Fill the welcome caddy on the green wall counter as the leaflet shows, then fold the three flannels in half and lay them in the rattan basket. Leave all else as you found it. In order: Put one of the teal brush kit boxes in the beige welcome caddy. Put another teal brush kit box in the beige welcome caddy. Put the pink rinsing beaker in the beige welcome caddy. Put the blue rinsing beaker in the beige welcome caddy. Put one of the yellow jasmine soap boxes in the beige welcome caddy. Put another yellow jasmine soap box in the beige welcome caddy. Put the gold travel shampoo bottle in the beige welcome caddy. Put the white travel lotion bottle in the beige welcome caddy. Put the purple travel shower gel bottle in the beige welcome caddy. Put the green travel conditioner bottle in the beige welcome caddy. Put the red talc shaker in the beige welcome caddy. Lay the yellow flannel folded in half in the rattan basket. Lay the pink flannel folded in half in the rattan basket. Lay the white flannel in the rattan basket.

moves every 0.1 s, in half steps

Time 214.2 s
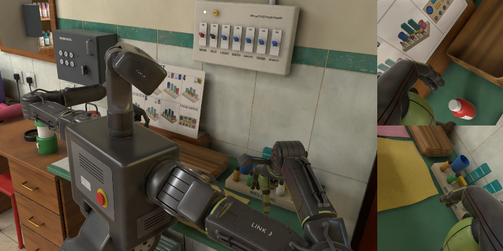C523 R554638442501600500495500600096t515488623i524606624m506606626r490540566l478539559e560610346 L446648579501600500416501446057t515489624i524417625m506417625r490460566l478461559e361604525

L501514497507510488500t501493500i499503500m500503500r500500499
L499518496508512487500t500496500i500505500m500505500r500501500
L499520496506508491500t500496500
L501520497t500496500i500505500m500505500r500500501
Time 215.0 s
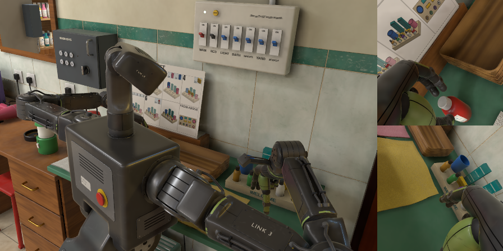C523 R554638442501600500495500600096t515488623i524606624m506606626r490540566l478539559e560610346 L446657578509599505413510453036t516478624i524428625m506428625r490460566l478461559e359604522

Lt500495499i500503499m500503499
Lt500502500i500499500m500499500r500500501
L500498500t500497500i500503500m500504500
Li500503501
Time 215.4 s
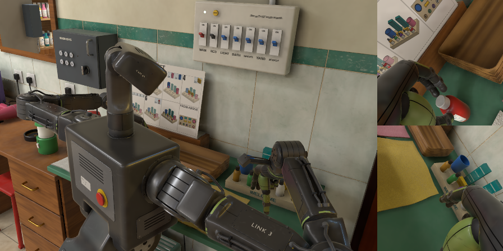C523 R554638442501600500495500600096t515488623i524606624m506606626r490540566l478539559e560610346 L446658578509599505413510453031t515476624i524430625m506430625r490460566l478461559e359604522

hold
Lt500497500i500504500m500504500
Lt500497501i500505500m500504501
Li500505500m500504501
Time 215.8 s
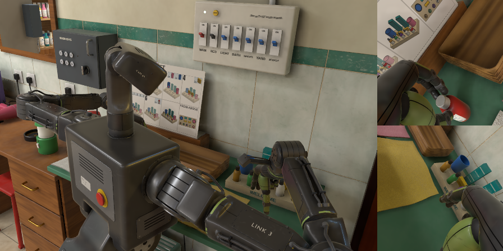C523 R554638442501600500495500600096t515488623i524606624m506606626r490540566l478539559e560610346 L446657578509599505413510453023t515473625i524435626m506435626r490460566l478461559e359604522

Lt500501500i500503500m500505500
L500500500500502500500t500494498i499503499m500503498r500500499
L500500500t501486496i499505498m500505497r500500497l501500498
Lt501482495i499506498m500505497
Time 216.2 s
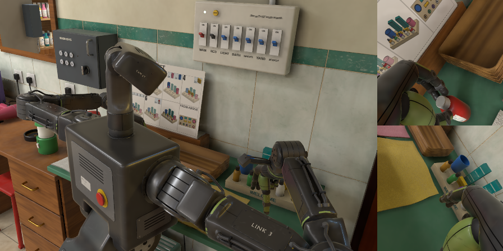C523 R554638442501600500495500600096t515488623i524606624m506606626r490540566l478539559e560610346 L446657578509599505412510453021t515472624i524436625m506436625r490460565l479461558e359604522

Lr500500497l501499497
Li499508498m499508498r500500497
Lm499508497r500500497l500500498
Lt502484496r500500497l500500498
Lr500500497l500500498
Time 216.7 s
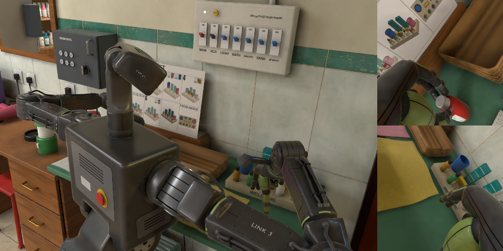C523 R554638442501600500495500600096t515488623i524606624m506606626r490540566l478539559e560610346 L446657578509599505412510453020t515471624i524436625m506436625r490460561l479460555e359604522

Lt502483495i498508497l500499498
Lm500508497r500499497l500499498
Li498509497m500509496l500499498
hold
Lt503482495r499499499l500499499
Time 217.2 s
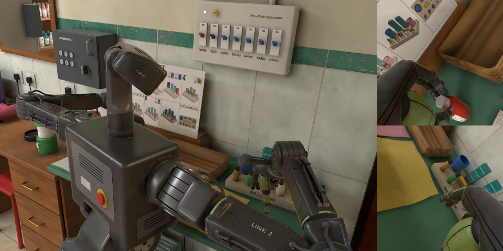C523 R554638442501600500495500600096t515488623i524606624m506606626r490540566l478539559e560610346 L446657578509599505412510453020t515471624i523436625m506436625r490459557l478459552e359604522

hold
hold
Lr500498499
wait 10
Lt501483495
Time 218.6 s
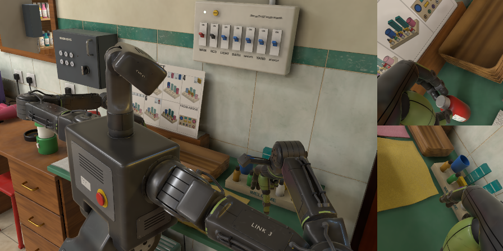C523 R554638442501600500495500600096t515488623i524606624m506606626r490540566l478539559e560610346 L446657578509599505412510453020t515471624i523436625m506436625r490457556l478458551e359604522

L500500500
hold
hold
hold
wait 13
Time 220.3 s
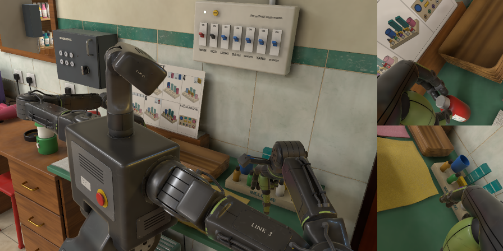C523 R554638442501600500495500600096t515488623i524606624m506606626r490540566l478539559e560610346 L446657578509599505412510453020t515471624i523436625m506436625r490457556l478458551e359604522

L502480499
L501456497
L500432493
L504418485
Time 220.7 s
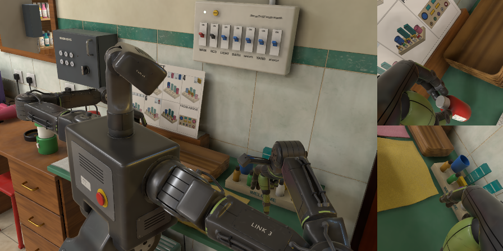C523 R554638442501600500495500600096t515488623i524606624m506606626r490540566l478539559e560610346 L446649578509599505412510453020t515471624i523436625m506436625r490457556l478458551e358604521

L522424471
L539440457
L552456449
L559466444
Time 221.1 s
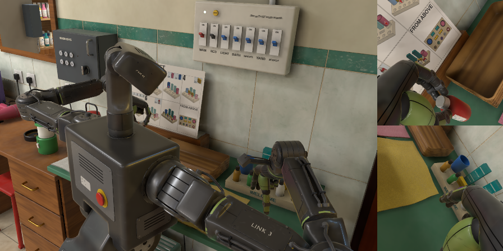C523 R554638442501600500495500600096t515488623i524606624m506606626r490540566l478539559e560610346 L453636569509599505412510453020t515471624i523436625m506436625r490457556l478458551e360604523

L566480444500504500500
L572490445500506500500
L575496446499508498500
L576498448499508498500
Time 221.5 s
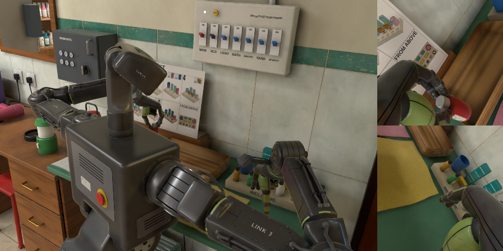C523 R554638442501600500495500600096t515488623i524606624m506606626r490540566l478539559e560610346 L468633557509599505410510457020t515471624i523436625m506436625r490457556l478458551e368604532

L576498448500508500500
L575498446500508500500
Re502500499 L575500446500508500500e575498549
L575498446500506500500e581496547
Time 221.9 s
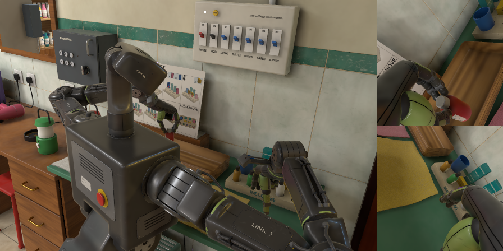C523 R555638442501600500495500600096t515488623i524606624m506606626r490540566l478539559e560610346 L484633546509599504408510462020t515471624i523436625m506436625r490457556l478458551e383605544

L575496446502506499500e585496542
L575500446502508499500e589498537
L573498447500508500500e596494530
L573498447499506498500e595496524
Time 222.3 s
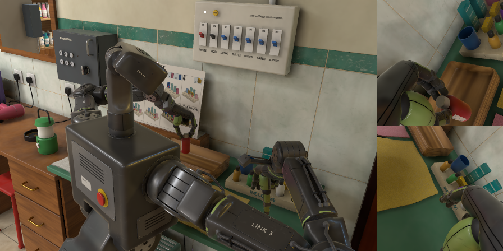C523 R555638442501600500495500600096t515488623i524606624m506606626r490540566l478539559e560609346 L501633534509599504406510467020t515471624i523436625m506436625r490457556l478458551e403604552

L573498447499506498500e599496516
L572498445500508500500e602496509
L572496445502508499500e596490504
L572498445501508497500
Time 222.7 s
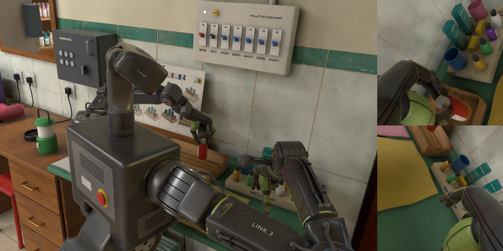C523 R555638442501600500495500600096t515488623i524606624m506606626r490540566l478539559e560610346 L517633522510599503405510472020t515471624i523436625m506436625r490457556l478458551e425602554

L572498445501506497500
L570498446500506500500
L571496448500506500500
L571498448500508500500
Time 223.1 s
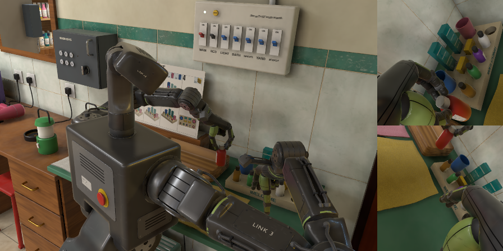C523 R555638442501600500495500600096t515488623i524606624m506606626r490540566l478539559e560609346 L534633510510599502403510477020t515471624i523436625m506436625r490457556l478458551e446601551

L570498446501508497500e580490469
L570496446501508497500
L571496448501506497500
L570498449499506498500
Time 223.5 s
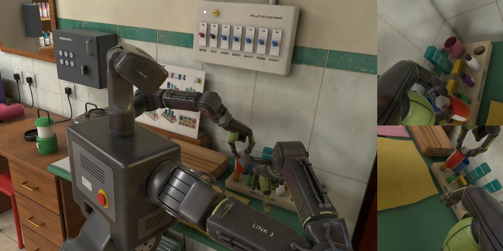C523 R555638442500600500495500600096t515488623i524606624m506606626r490540566l478539559e560610346 L550633499510599502402510482020t515471624i523436625m506436625r490457556l478458551e463600544

L571498448500508500500
L573496451502506499500
L575496458501504497500
L578498465e558496443
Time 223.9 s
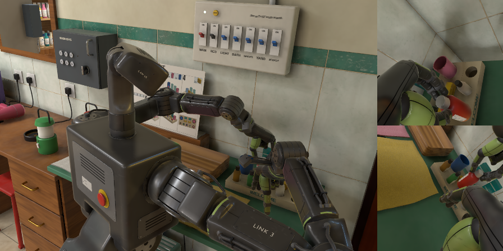C523 R555638442500600500495500600096t515488623i524606624m506606626r490540566l478539559e560610346 L567633488510600502401510487020t515471624i523436625m506436625r490457556l478458551e478600532

L582498468e558478433
L581498470e555474428
L579500471e552486423
L577506475e550502419
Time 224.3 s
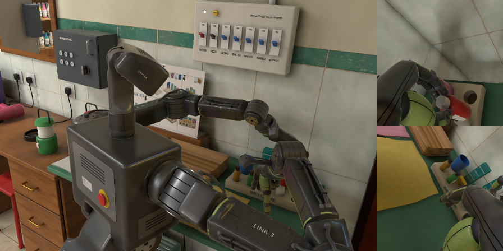C523 R555638442501600500495500600096t515488623i524606624m506606626r490540566l478539559e561610346 L586634481510600502401510487020t515471624i523436625m506436625r490457556l478458551e490596517

L559528487
L539550501
L523556509
L513544508
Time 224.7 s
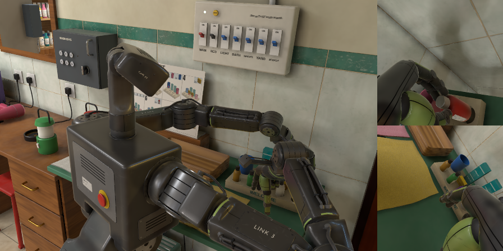C523 R555639442500600500495500600096t515488623i524606624m506606626r490540566l478539559e561610346 L596644480510599501401510487020t515471624i523436625m506436625r490457556l478458551e496602507

L503522505
hold
hold
hold
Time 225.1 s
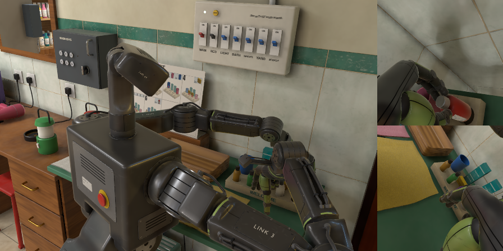C523 R555638442500600500495500600096t515488623i524606624m506606626r490540566l478539559e561610346 L597647480511599502401511487020t515471624i523436625m506436625r490457556l478458551e496604507

hold
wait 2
L494496502
hold
hold
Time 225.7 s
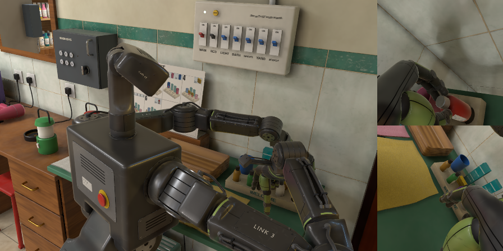C523 R555638442500600500495500600096t515488623i524606624m506606626r490540566l478539559e561610346 L597647480511599502401511487020t515471624i523436625m506436625r490457556l478458551e496604507

hold
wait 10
L496500498503500501500
L495504496506500501500
L495506496t503482495i499508498
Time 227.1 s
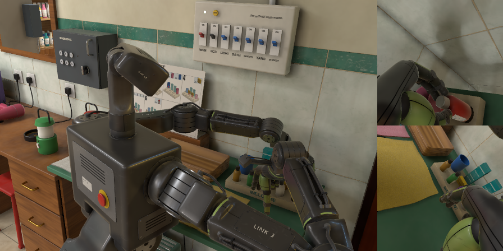C523 R555638442500600500495500600096t515488623i524606624m506606626r490540566l478539559e561610346 L597648480510599504401510487020t515471624i523436625m506436625r490457556l478458551e496604506

L496506498
L496504501
L496500501
hold
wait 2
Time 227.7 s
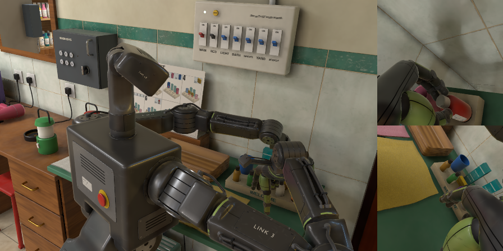C523 R555638442500600500495500600096t515488623i524606624m506606626r490540566l478539559e561610346 L596649480510599504401510487019t515471624i524436626m506436625r490457556l478458551e496604506

hold
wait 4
Lt501483494i499510497
hold
hold
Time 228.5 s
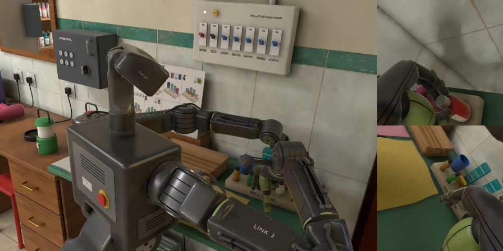C523 R555638442500600500495500600096t515488623i524606624m506606626r490540566l478539559e561610346 L596649480510599504401510487019t515471624i524436625m506436625r490457556l478458551e496604506

hold
hold
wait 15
Lt503483495i498509497
hold
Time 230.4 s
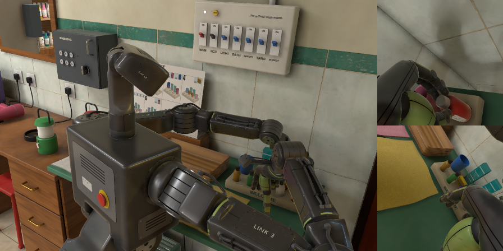C523 R555638442500600500495500600096t515488623i524606624m506606626r490540566l478539559e561610346 L596649480510599504401510487019t515471624i524436625m506436625r490457556l478458551e496604506

hold
hold
hold
L498498501
hold
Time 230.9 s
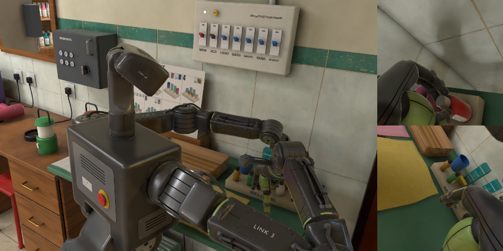C523 R555638442500600500495500600096t515488623i524606624m506606626r490540566l478539559e561610346 L597649480510599504401510487019t515471624i524436625m506436625r490457556l478458551e496604506

L496500501
L496504501502500499500
L497506502
L497508499
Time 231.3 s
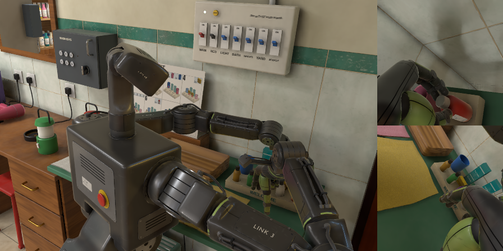C523 R555638442500600500495500600096t515488623i524606624m506606626r490540566l478539559e561610346 L597649480511599505401511487019t515471624i524436625m506436625r490457556l478458551e496605506

L497510499
L496496498
L496496498
hold
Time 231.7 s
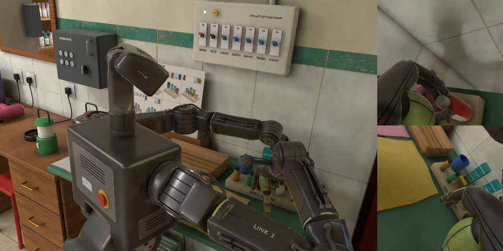C523 R555639442500600500495500600096t515488623i524606624m506606626r490540566l478539559e561610346 L597649480510599505401511487019t515471624i524436625m506436625r490457556l478458551e496605506

hold
hold
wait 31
L497496499
Lt501484495i498510497
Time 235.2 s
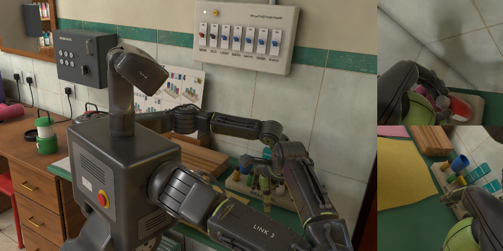C523 R555638442500600500495500600096t515488623i524606624m506606626r490540566l478539559e561610346 L597649480510599505401511487019t515471624i524436625m506436625r490457556l478458551e496605506

L496496501
L496496501503500498500
hold
hold
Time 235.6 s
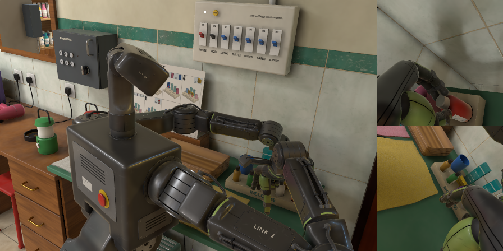C523 R555638442500600500495500600096t515488623i524606624m506606626r490540566l478539559e561610346 L597649480511599506402512487019t515471624i523436625m506436625r490457556l478458551e496605506

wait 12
L496498501
L496500501
hold
L498502501
L497504499
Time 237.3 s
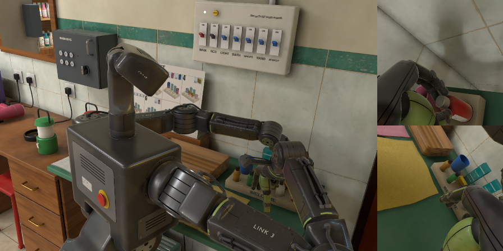C523 R555638442500600500495500600096t515488623i524606624m506606626r490540566l478539559e561610346 L597649480511599506402512487019t514471624i523436625m506436625r490457556l478458551e496605506

L496506498
L497510499
L497496499
Lt504484496
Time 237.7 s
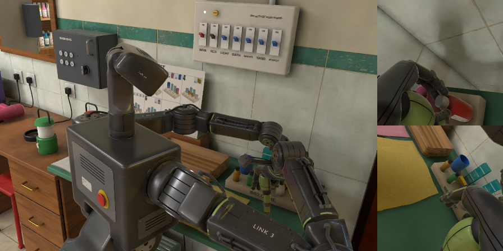C523 R555638442500600500495500600096t515488623i524606624m506606626r490540566l478539559e561610346 L597649480511599506402512487019t514470624i523436625m506436625r490457556l478458551e496605506

hold
L496498501
hold
hold
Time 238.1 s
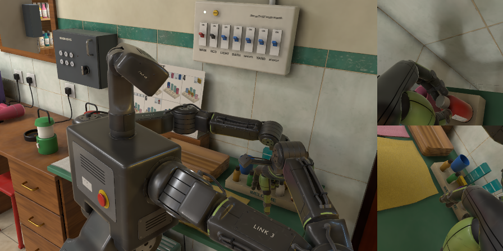C523 R555638442500600500495500600096t515488623i524606624m506606626r490540566l478539559e561610346 L597649480511599506402512487019t515471624i523436625m506436625r490457556l478458551e496605506

hold
hold
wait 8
L497496499
L497492499
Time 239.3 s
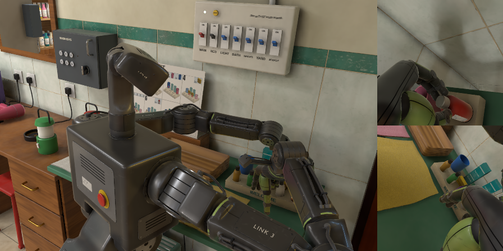C523 R555638442500600500495500600096t515488623i524606624m506606626r490540566l478539559e561610346 L597649480511599506401512487019t515471624i523436625m506436625r490457556l478458551e496605506

L497490499501500497500
L496492501502500496500
L497498502
L497502502
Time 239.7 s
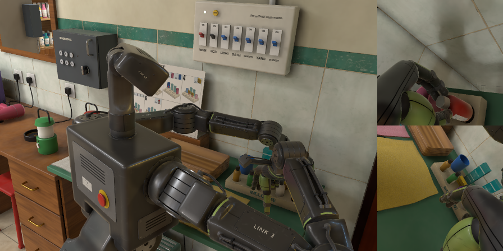C523 R555638442500600500495500600096t515488623i524606624m506606626r490540566l478539559e561610346 L597649480512599507402513487019t515471624i523436625m506437625r490457556l478458551e496605507

hold
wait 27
Lt501483495
hold
hold
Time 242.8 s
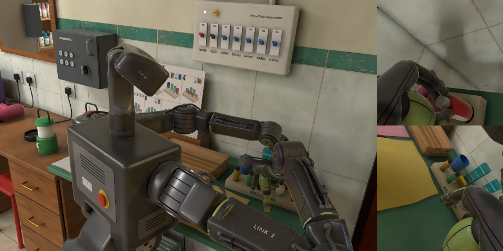C523 R555638442500600500495500600096t515488623i524606624m506606626r490540566l478539559e561610346 L597649480512599507402513487019t514471624i523436625m506436625r490457556l478458551e496605507

hold
L497496499501500502500
hold
hold
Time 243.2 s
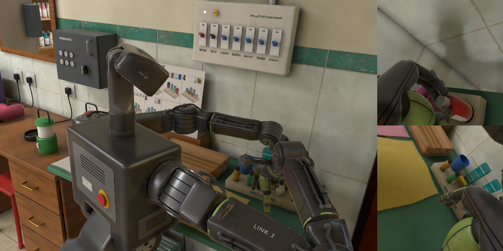C523 R555638442500600500495500600096t515488623i524606624m506606626r490540566l478539559e561610346 L597649480512599507402512488019t514471624i523437625m506436625r490457556l478458551e496605506

hold
hold
L496498501
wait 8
Lt503483495
hold
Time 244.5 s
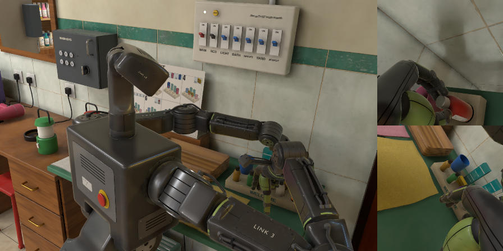C523 R555638442500600500495500600096t515488623i524606624m506606626r490540566l478539559e561610346 L597649480512599507402512488019t515471624i523436625m506436625r490457556l478458551e496605506

hold
hold
L497498502
L497500502
hold
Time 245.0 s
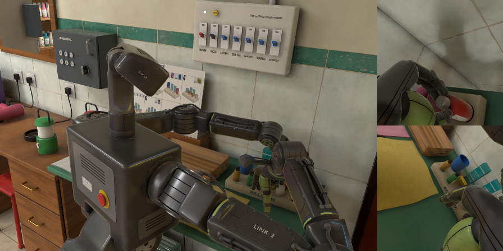C523 R555638442500600500495500600096t515488623i524606624m506606626r490540566l478539559e561610346 L597649480512599507402512488019t515471624i523436625m506437625r490457556l478458551e496605507

L497500499
L497500499
L496502498
L496504501
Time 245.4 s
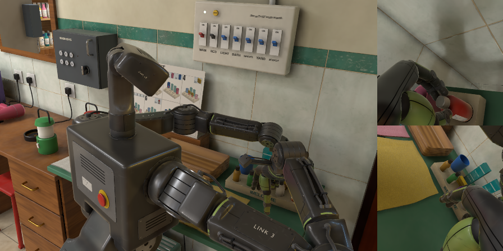C523 R555638442500600500495500600096t515488623i524606624m506606626r490540566l478539559e561610346 L597650480512599508402512488019t515471624i523436625m506437625r490457556l478458551e496605506

L496504501
L496506501
L497506499
L497506499
